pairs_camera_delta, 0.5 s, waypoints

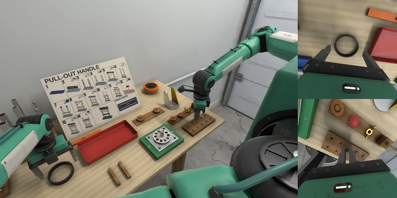R 237 88 821, 2 81 58, 19 -58 79, 11. L -335 251 610, 3 81 58, 80 -37 48, 106. Base. Camera 598, -2 -82 -58

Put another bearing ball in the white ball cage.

R: position x=-146 y=+32 z=-116 grip=-11 | L: position x=-1 y=+1 z=+0 | base forward=+0 left=+0 turn_left=+0.0
